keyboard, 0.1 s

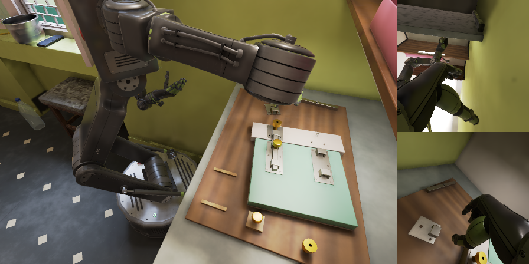R 293 461 580, 15 99 -1, 99 -15 -7, 33, tips 15 14 124, 15 80 125, 6 43 74, -10 40 66, -21 39 60. L -131 547 919, 47 -73 50, -76 -3 65, 96, tips 15 12 123, 21 -106 124, 4 -106 125, -13 -107 122, -28 -104 102. Base. Camera 1344, -2 72 70, 100 3 0

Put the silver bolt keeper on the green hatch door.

R> a7 f4 w15 k1 q1 j2 x1
